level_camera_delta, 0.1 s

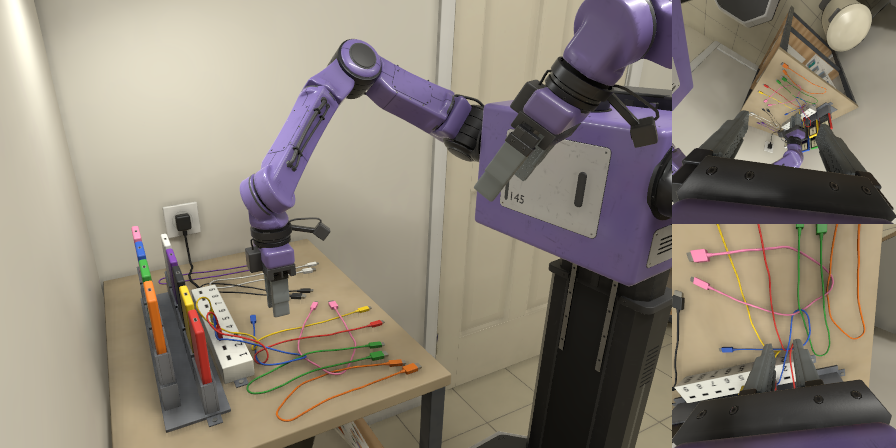R -117 460 764, 1 100 -3, 38 -3 -92, 27. L 214 185 607, -39 86 33, -65 0 -76, 94. Base. Camera 1343, -1 37 93, 100 3 0

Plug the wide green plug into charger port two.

R570503485514501461500 L500500500 B500500500
